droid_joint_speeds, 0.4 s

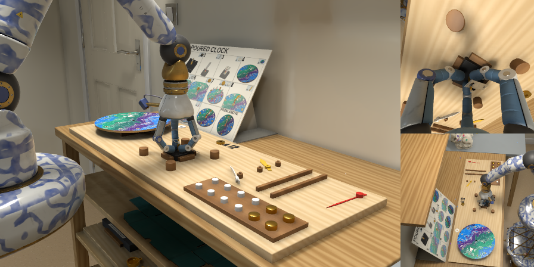R joints -17 27 -20 116 14 40 -14, 466 -3 34, -1 0 -100, 100 2 -1, 11, tips 0 -14 132, 12 7 131, -12 7 131. Torso joints 490. Base. Camera -53 -805 355, 57 77 -28, 80 -60 -1

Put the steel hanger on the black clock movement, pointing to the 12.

[-0.11, -0.05, -0.13, -0.06, 0.03, 0.13, 0.43, 0.79, 0.000, -0.009, -0.002, 0.010, 0.005, 0.000, -0.010, 0.005, 0.000, 0.000, 0.000, 0.000, 0.000]
